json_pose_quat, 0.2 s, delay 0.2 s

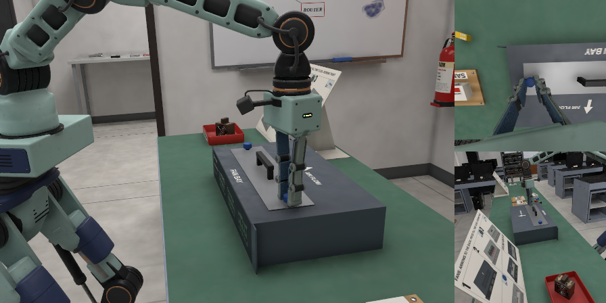R 649 -156 28, -1 0 -100, -55 83 0, 20. Camera 657 -832 332, -17 93 -32, 99 16 -4
{"arm": {"position": [0.649, -0.156, 0.028], "rotation": [0.005, 0.287, -0.958, -0.001], "gripper": 0.020}}

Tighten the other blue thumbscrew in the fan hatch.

{"arm": {"position": [0.649, -0.156, 0.030], "rotation": [-0.001, -0.131, -0.991, 0.003], "gripper": 0.000}}
